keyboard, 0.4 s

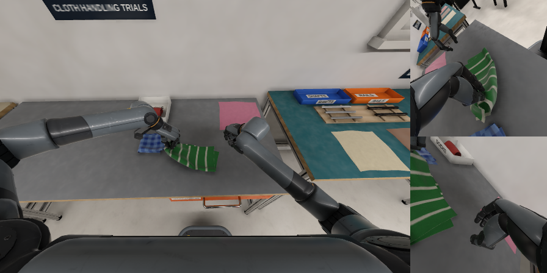R 126 555 404, 1 100 -1, -33 1 94, 30, tips 17 24 123, 26 70 125, 6 70 125, -15 71 121. L -167 555 375, -17 99 1, -99 -17 0, 0, tips 16 -37 124, 24 -52 125, 6 -51 125, -13 -47 121. Base. Head 0 52. Camera 1460, 0 79 62, 100 0 0

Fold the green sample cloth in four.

R> a51 f30 w3 e10
